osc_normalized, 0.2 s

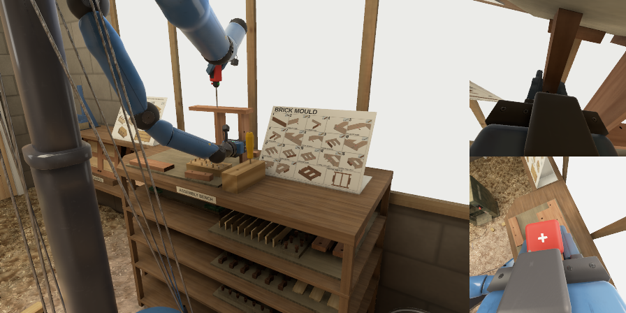R 602 313 420, -1 71 -70, 100 2 0, 46. L 666 187 106, 97 25 0, -25 97 0, 22. Base. Camera -261 -782 455, 63 72 -30, 74 -67 -3

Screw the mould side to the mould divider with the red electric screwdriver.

[0.002, 0.002, -0.005, 0.000, 0.000, 0.000, 0.22, 0.000, 0.000, 0.000, 0.000, 0.000, 0.000, 1.00, 0.000, 0.000, 0.000]
